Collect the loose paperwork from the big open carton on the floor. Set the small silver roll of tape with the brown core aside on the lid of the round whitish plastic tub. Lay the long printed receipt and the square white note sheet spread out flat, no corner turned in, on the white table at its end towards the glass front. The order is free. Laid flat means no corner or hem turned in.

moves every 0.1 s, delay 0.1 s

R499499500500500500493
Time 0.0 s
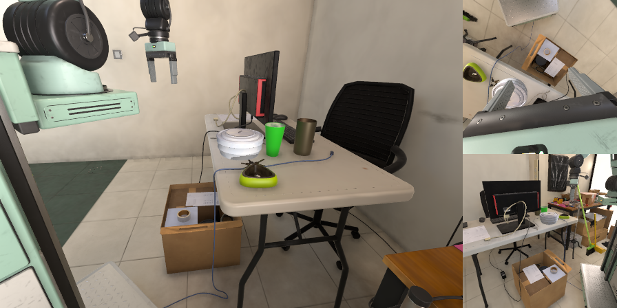C523 R436512451500600500419500559110e423394390

R501503501499497499500
R503510503499493498479
R507518506498488496500
R510525508497483494471
R512530511497479492500
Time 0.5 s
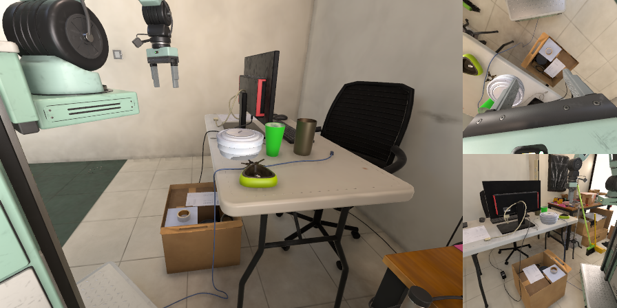C523 R437516452503600498414504550089e424396395

R513533513497477491487
R514535515497476490500
R515535516498476489490
R516535518500476489500
R516536520500476489495
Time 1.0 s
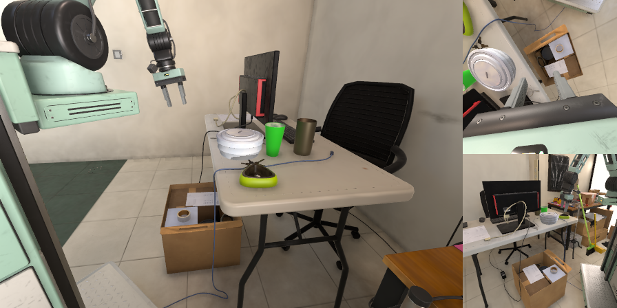C523 R445534460521598498403521511053e424406414

R515534520501478490500
R514530520502480491500
R512524517502484492500
R510517514502488493500
R506509508501493496500
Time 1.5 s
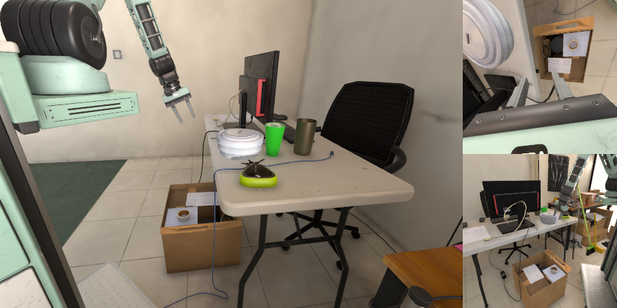C523 R453552471536593511411538474048e413420431

R502503503501497498500
hold
R499499500
R500499500500500500500
R500500499
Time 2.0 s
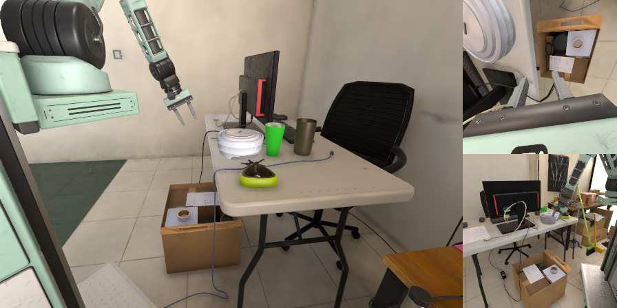C523 R454554472538592514413540470048e408424434

R499502499e501503500
R499506499e500507500
R499510500e501511499
R499513500e501514499
R500516500e500517499
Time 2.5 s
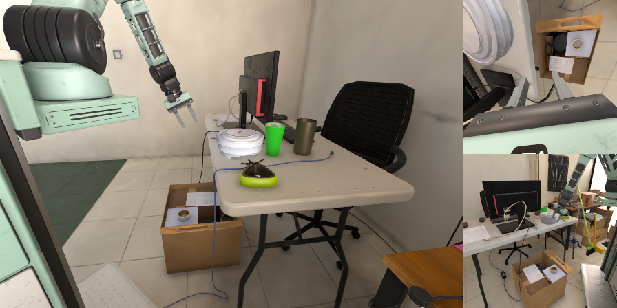C523 R454557472538592513413540470048e408426434

R500519499e500520500
R499523499e499523502
R499526499e497526504
R499525500e497526504
R500521500e499522501
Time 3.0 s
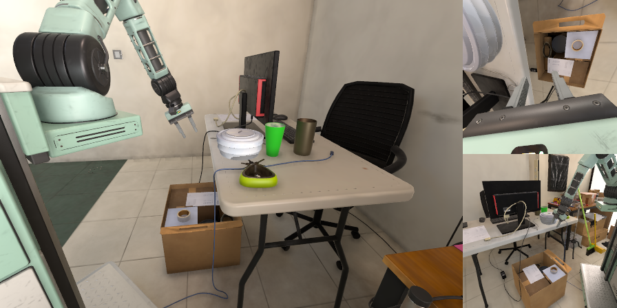C523 R454568472538592513413540470048e407438435

R500519499e500520499
R500519499e501520499
R499519500e500520500
R500519500e500520500
R500520499e500521500
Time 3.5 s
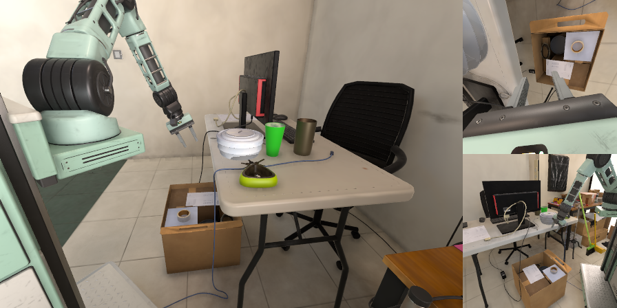C523 R454580472538592513413540470048e407449435

R500519499e501520499
R499520500e500521500
R499520500e500521500
R499520499e500520499
R500520499e500521500
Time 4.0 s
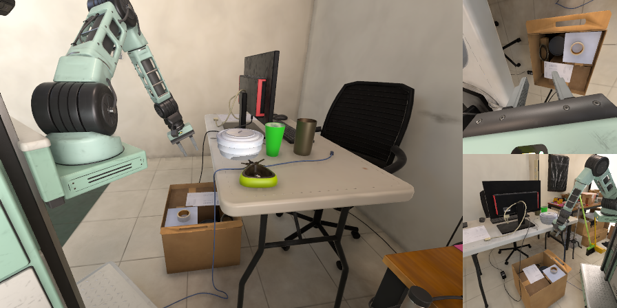C523 R454592472538592513413540470048e407460435

R500521499e500521500
R499520500e500521500
R499520500e500520499
R500520500e500521500
R500521499e500522500
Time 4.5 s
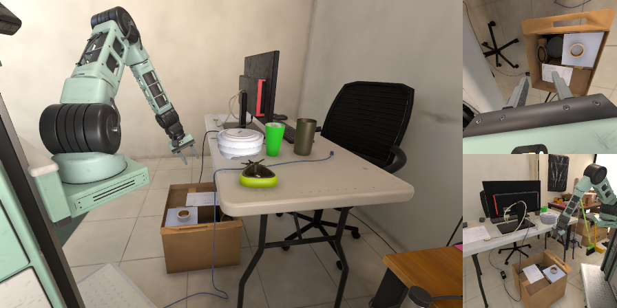C523 R454603472538592514413540470048e407471435

R500522499e500522501
R499519500e500520499
R499520500e500521499
R500521500e500522500
R500520499e501521500
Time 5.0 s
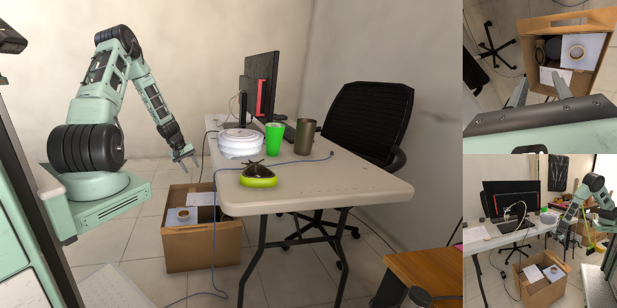C523 R454614472538592514413540470048e407483435

R500520499e500521500
R499520500e500521500
R499521500e500522500
R500520500e500521499
R500521499e500522500
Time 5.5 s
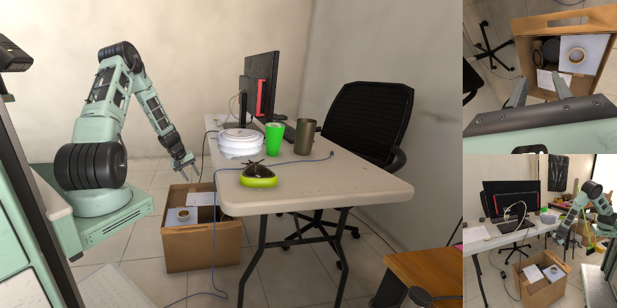C523 R454624472538592514413540470048e407494435

R500521499e500522500
R499522499e500523501
R499521500e500522500
R500520500e500521500
R500520500e500521500
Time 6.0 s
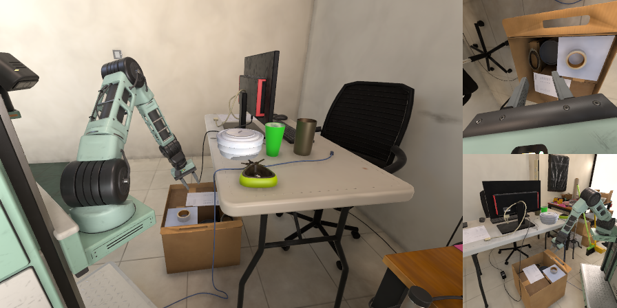C523 R454636472538592513413540470048e407505435

R500519500e500520500
R499518500e501519498
R500515500e504516495
R500511499e504512496
R500507499e502507498
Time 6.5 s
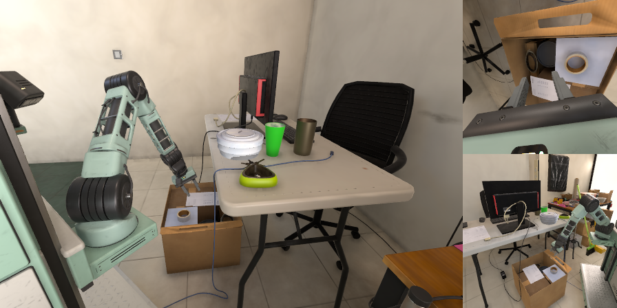C523 R454646472538592514413540470048e408516435

hold
hold
hold
R504510508501494498500
R510521517502487495500
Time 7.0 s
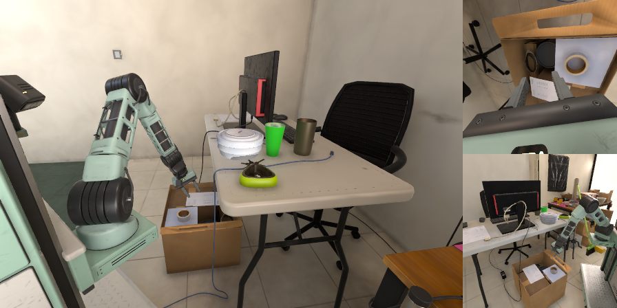C523 R454648473538591514414540470048e408518434

R516530525503481493500
R520532531504476492500
R521529534505473492500
R521527534505471494500
R521523531505470496500
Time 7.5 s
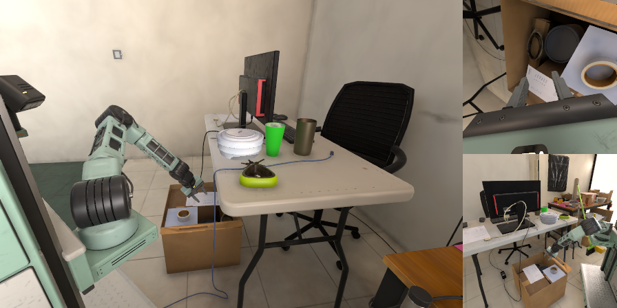C523 R463664487539585535437552442048e385549447

R521519526505471497500
R519516522504471497500
R518514519504471498500
R518512516504470499500
R518511513504470500500
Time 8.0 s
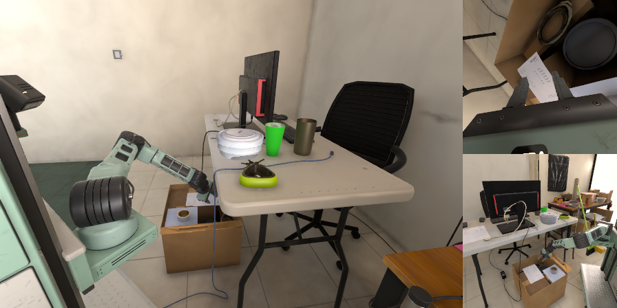C523 R473673500517581556476558422048e390576454

R517509510503471500500
R517508509503471500500e547525503
R516507508503471501500e548524500
R516507506503472501500e550523497
R515506504503474500500e545520494
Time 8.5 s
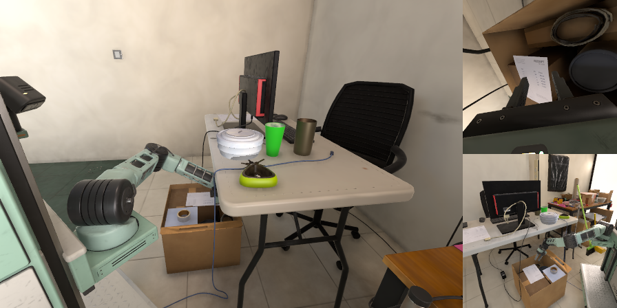C523 R482678506485578560518562424048e414590457

R514505503502478500500e541518493
R508503501501487500500
R503500500
hold
hold
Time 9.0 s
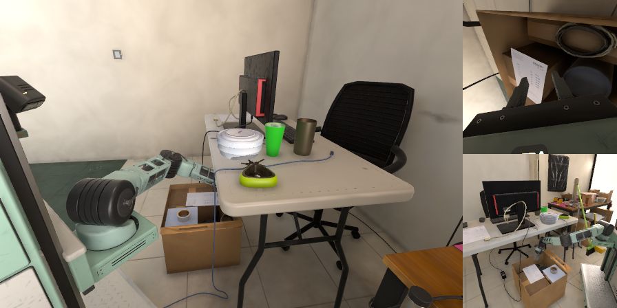C523 R486680507469577556537564433048e430597455

hold
hold
hold
R499498500
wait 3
R498508503
R496516505
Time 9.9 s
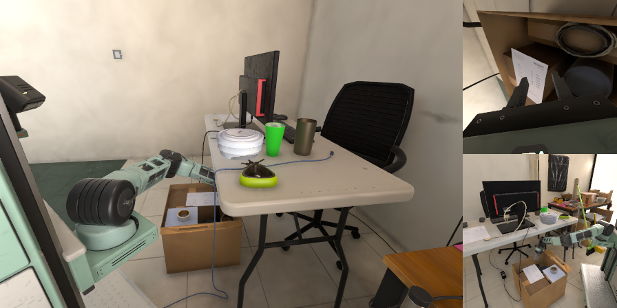C523 R486680507470577556537564432048e430597455

R495520506501500500500
R496520506501500500500
R497519505
R497517504
R496512506
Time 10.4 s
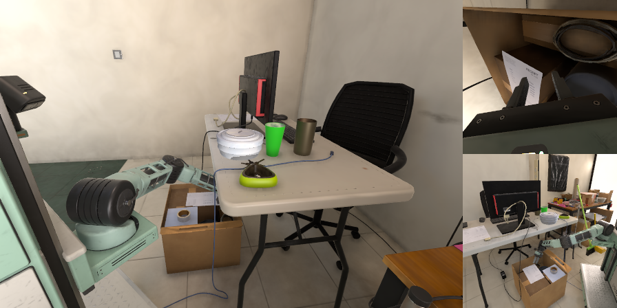C523 R484691510469576557537564433048e432603454

R495508508
R495504510
R495500511
R495498511
R494497510
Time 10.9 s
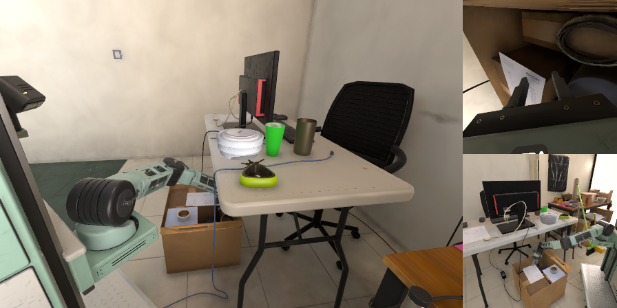C523 R481695515469576557537564433048e432606453

R496493507
R498487504
R498484503
R497484504
R497486504
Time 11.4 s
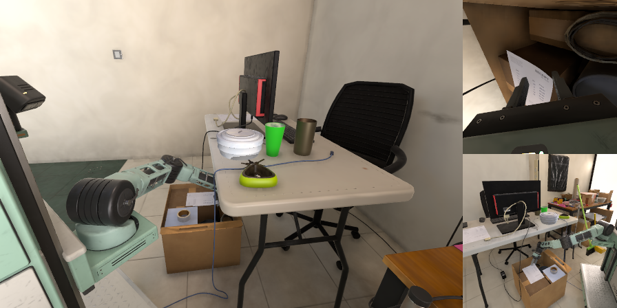C523 R479690518469576557536565433048e430603454

R498489503
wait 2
R500499500
R500499500500500500460
R500499500500500500460
R500499500500500500460
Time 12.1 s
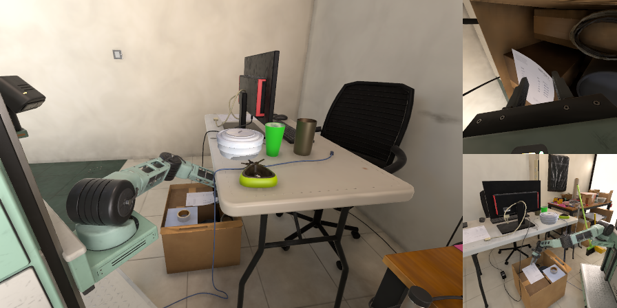C523 R479686519469576557537564433048e429600455

hold
R500499500500500500461
hold
hold
hold
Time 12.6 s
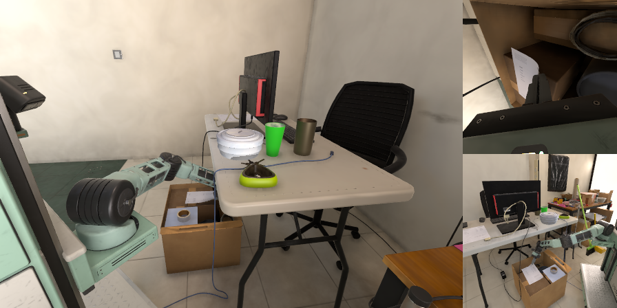C523 R479686519469577557536564433002e429600455

R496494499500501500500e491499501
R490487498499503499500
R484481497498505499500
R482478496498507498500
R479477495498508498500
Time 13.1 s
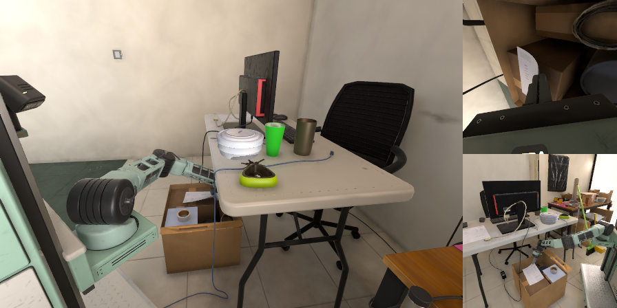C523 R475681518473578557533563430002e422597456

R476476494497508498500
R474474493497508498500
R472473493497509498500
R470471492497509498500e454475494
R469469491497509498500
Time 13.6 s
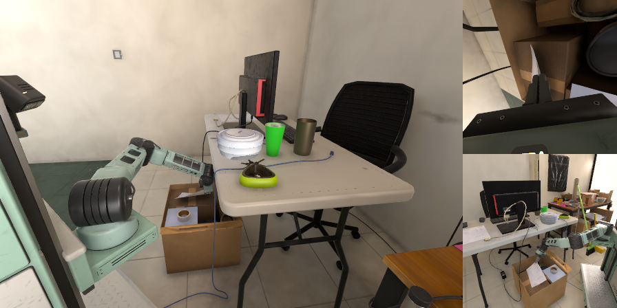C523 R463669515484581557525559423002e400584456

R468466490496508498500
R468463489496508499500
R469459488496507499500e461468482
R470457487496505499500
R474454487496503499500
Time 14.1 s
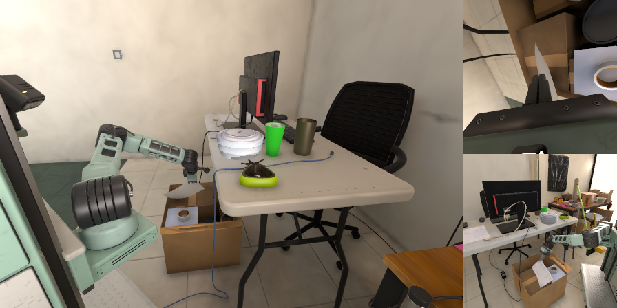C523 R447651509495584553515554417002e377568449

R478452487496501500500e480463480
R483456488496499501500e485468482
R489464490497498501500e493475487
R494475493498498501500e497483492
R498488497
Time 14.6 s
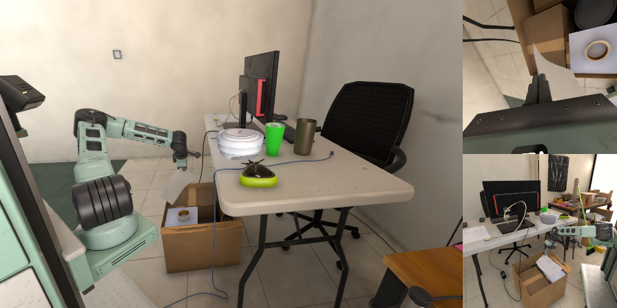C523 R436627502495588548515548413002e366550438

R499497499
hold
hold
hold
hold
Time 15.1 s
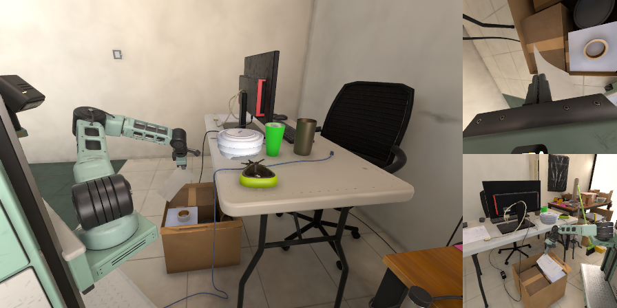C523 R436626502495588547515547413002e366548437

hold
hold
hold
hold
R497487497498499500500
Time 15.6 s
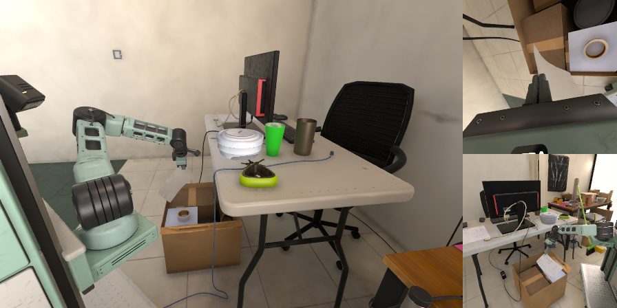C523 R436626502495588547515547413002e366548437

R495473493497498500500
R495458489497496501500
R497448484497494501500e502469484
R501440481497493502500e506467484
R503438479497493502500
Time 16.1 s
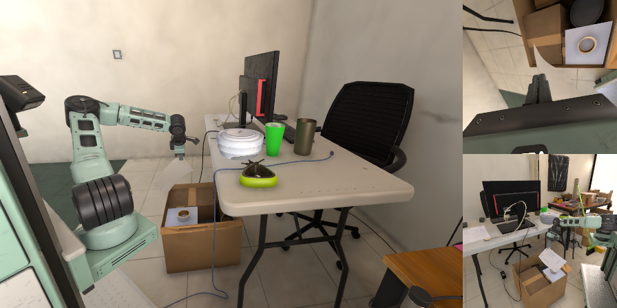C523 R434607497491590543521544412002e366538432

R507437478497494502500
R509438477498495501500
R512438475498496501500e515469482
R514439474499497501500e515472483
R517441474e517474483
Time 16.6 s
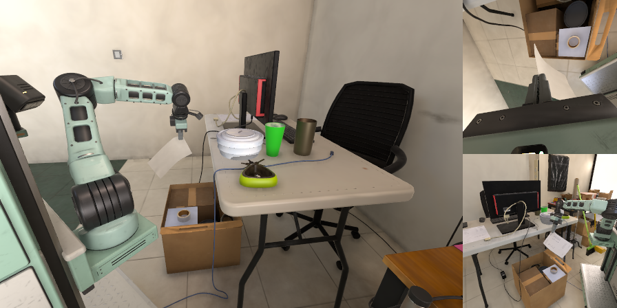C523 R439574485485591538528541413002e373520422

R518443473500499501500e518475482
R520444471500500501500e520476483
R523444470501502501500e521477483
R526446470502504501500e522479484
R527449469502505500500
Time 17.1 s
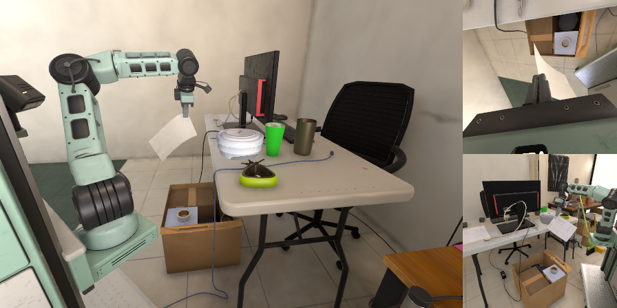C523 R451545470484591539526542413002e382507413

R530450468503506500500e526475474
R532453467503507500500e528475470
R535455466504509500500e528480475
R538458466504511500500
R542461465505514500500
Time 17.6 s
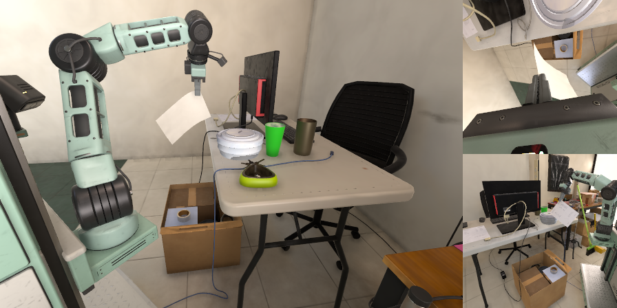C523 R469519453489588546514547413002e396495401

R544465464505515499500
R547468464506516498500
R549471464506517498500e530491481
R552475464506519498500e531493481
R555477464507521498500e531495483
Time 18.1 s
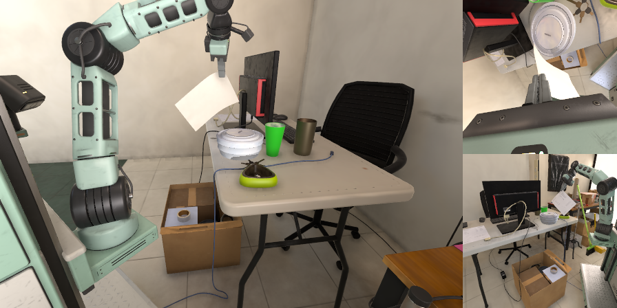C523 R491504437503584555493555417002e412490394

R558481466507522497500
R559485468507522496500
R562490470506523495500
R564494472506523495500
R567499476506524495500
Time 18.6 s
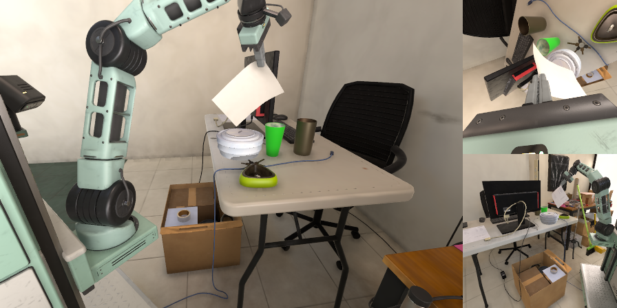C523 R525495418532575557464566434002e429489389

R567505480506523495500
R566511486506522494500
R566516489505522494500
R564520494504520494500
R561524498504518494500
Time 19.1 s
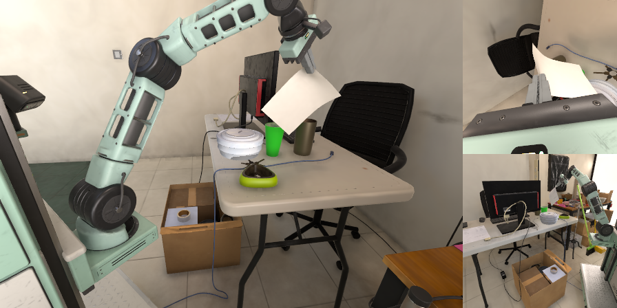C523 R557498410557567548449575457002e448497397

R556528501503515494500
R552532504502512495500
R547536505502509496500
R540538504502507496500
R531540500
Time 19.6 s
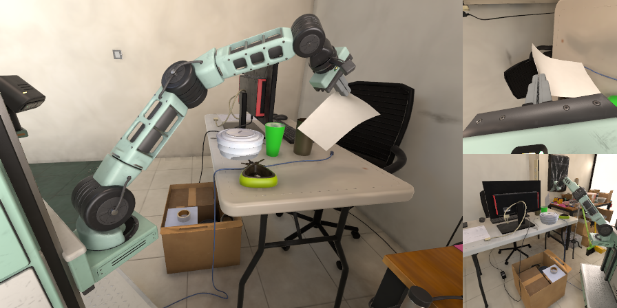C523 R589516411574558534447581475002e465510404

R523541495500502499500
R514539485500500500500
R505536479499497502500
R499532473499496503500
R496530472498496504500
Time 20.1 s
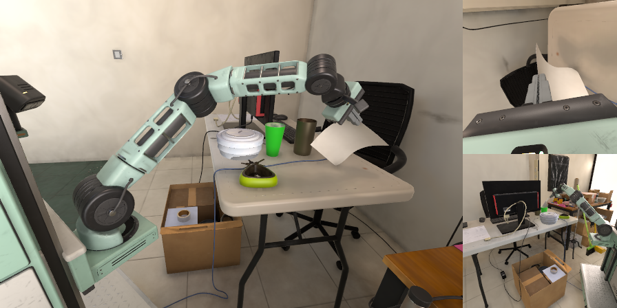C523 R598537405574559534447581475002e473517406

R494529474498496505500
R493530476497496506500
R495532479497496505500
R496533483497496505500
R498533488498497505500
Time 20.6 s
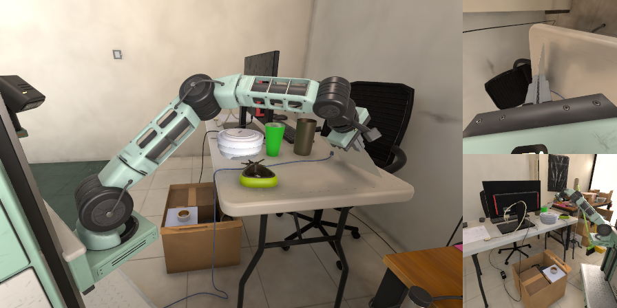C523 R596554392566566536443575467002e477518401

R500532494498498505500
R502529498498499504500
R504527502498500503500
R505522503498500502500
R505517504499500502524
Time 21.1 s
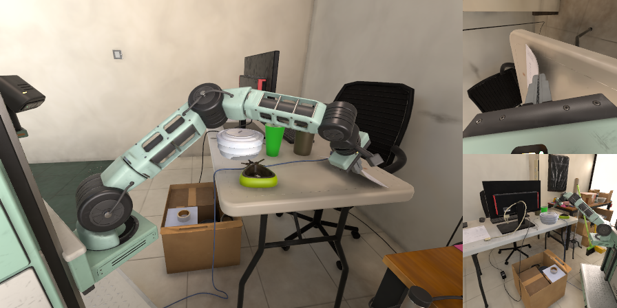C523 R598570390560572535438569463002e483524401

R503508502
R500502501
hold
hold
hold
